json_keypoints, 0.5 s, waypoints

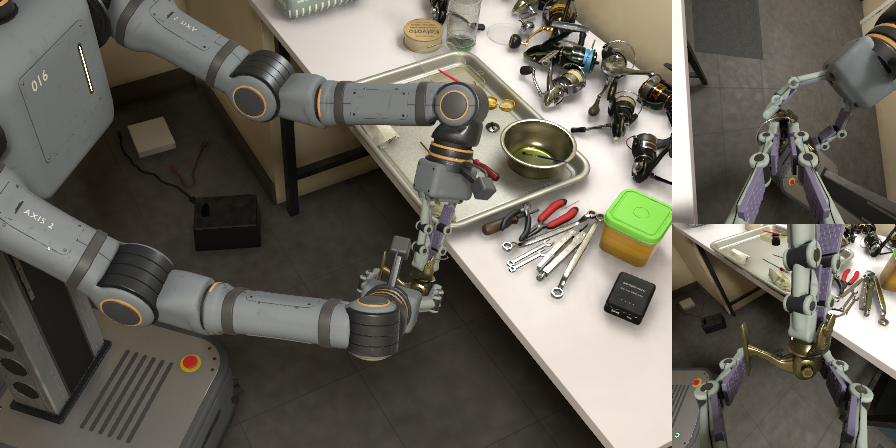R 641 14 84, 0 81 -58, 100 -2 -2, 80. L 666 39 129, -2 -58 -81, -69 -58 43, 9. Camera 792 -751 1037, -22 65 -73, 95 31 -1
{"right": {"points": [641.3, -83.9, 154.0, 591.3, 14.5, 85.1, 691.6, 12.9, 83.2]}, "left": {"points": [667.8, 109.0, 226.1, 655.6, 30.4, 135.1, 675.9, 47.5, 122.3]}}

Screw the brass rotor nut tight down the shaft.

{"right": {"points": [641.1, -83.2, 155.8, 594.3, 15.3, 87.1, 688.2, 14.3, 85.8]}, "left": {"points": [667.9, 107.0, 224.8, 652.9, 41.4, 124.5, 679.3, 33.4, 129.7]}}
